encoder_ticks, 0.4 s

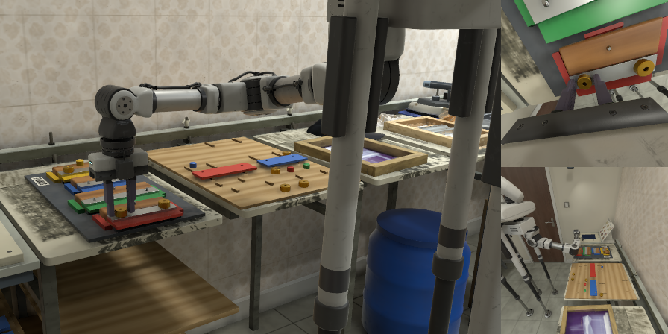R joints 10 75 -91 108 76 -94 101, 575 334 48, 0 0 -100, -5 -100 0, 33. Torso joints 667. Base. Camera -467 753 478, 78 -56 -29, -58 -82 3
2164,2907,1016,3279,2912,979,3194,33,667,0,0,2048

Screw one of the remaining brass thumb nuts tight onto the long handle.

2173,2922,1042,3298,2936,956,3186,39,667,0,0,2048
